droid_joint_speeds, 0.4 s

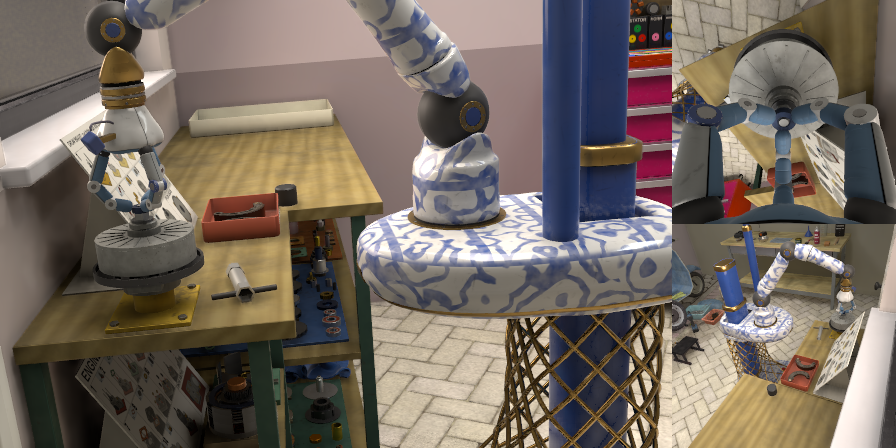R joints -22 29 -11 88 5 64 60, 543 118 956, 0 -1 -100, 64 -77 1, 21, tips 0 -18 131, 16 8 132, -17 9 132. Torso joints 478. Camera 325 1209 1225, -5 -96 -28, -99 8 -7

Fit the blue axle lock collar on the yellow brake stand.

[0.03, -0.08, 0.01, -0.02, -0.02, 0.09, -0.11, 0.70, 0.000, -0.029, 0.004, 0.027, 0.016, 0.004, -0.028, 0.015, 0.005, 0.000]
